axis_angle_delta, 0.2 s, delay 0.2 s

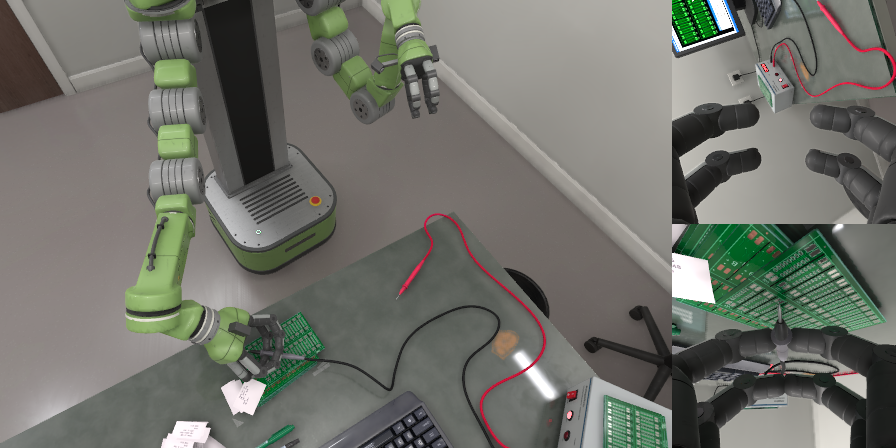R 741 -349 47, 45 53 -72, -76 65 0, 4, tips 18 -11 130, 18 9 130, -18 6 129, -18 -6 129. L 551 141 250, 84 -35 -41, -25 41 -88, 32, tips 18 24 131, 18 -24 131, -18 -24 131, -18 24 131. Camera 992 -416 865, -44 33 -84, 58 82 3

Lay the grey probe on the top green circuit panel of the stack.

right position: -0.1 -0.1 -0.1; rotation: -0.91 -0.42 0.03 0.4; gripper: 0.1; thumb: 0.0 0.6 -0.3; index: 0.0 -0.9 -0.5; middle: 0.0 -0.6 -0.3; ring: 0.0 0.6 -0.3
left position: 0.0 0.1 0.0; thumb: 0.0 0.1 0.0; index: 0.0 0.0 0.0; middle: 0.0 0.0 0.0; ring: 0.0 0.0 0.0
